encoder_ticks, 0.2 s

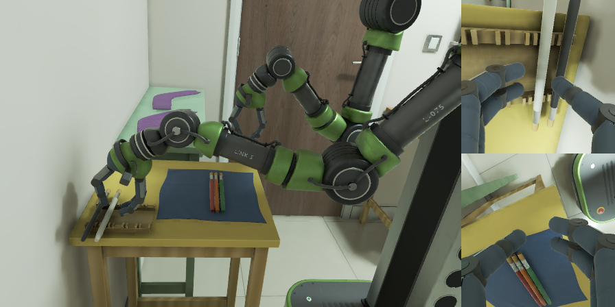R joints -11 -1 136 -18 -98 -160, 446 -185 109, 0 0 -100, -96 30 0, 23, tips 0 -21 145, 12 19 146, -12 19 146. L joints -11 28 77 -13 -46 -165, 767 119 44, 34 0 -94, 94 1 34, 27, tips 0 23 145, 12 -22 147, -12 -22 147. Torso joints 528. Base. Camera 580 753 465, -9 -91 -41, -100 6 8
1926,2041,3599,1847,929,223,23,0,-21,145,12,19,146,-12,19,146,1927,2369,2924,1898,1519,170,27,0,23,145,12,-22,147,-12,-22,147,528,0,0,2048

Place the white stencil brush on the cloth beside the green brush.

1925,2040,3599,1847,928,223,24,0,-21,146,12,20,146,-12,20,146,1928,2373,2916,1898,1527,170,27,0,23,145,12,-22,147,-12,-22,147,528,0,0,2048
